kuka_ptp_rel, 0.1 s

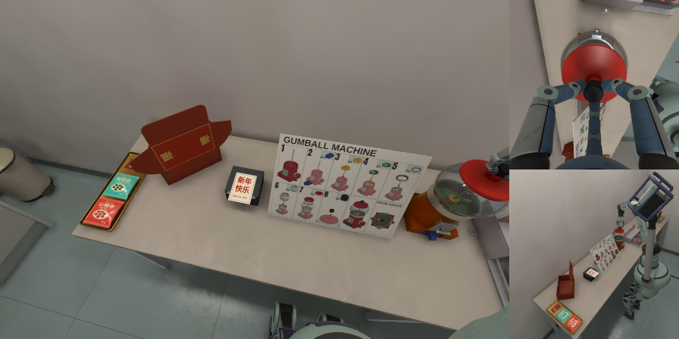R joints 34 26 78 5 69 168, 460 -298 302, 1 1 -100, -92 40 0, 23, tips 0 -21 147, 18 10 146, -15 9 146. Torso joints 278. Base. Camera 42 225 736, 55 12 -83, 22 -98 0

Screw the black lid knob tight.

PTP_REL {A1 -0.12, A2 0.05, A3 -0.10, A4 -0.14, A5 0.11, A6 -0.62}
GRIP(8.7)
SET_thumb({thumb_x 0.0, thumb_y -8.2, thumb_z 5.1})
SET_index({index_x 8.5, index_y 7.1, index_z 6.1})
SET_middle({middle_x -8.0, middle_y 6.1, middle_z 7.6})
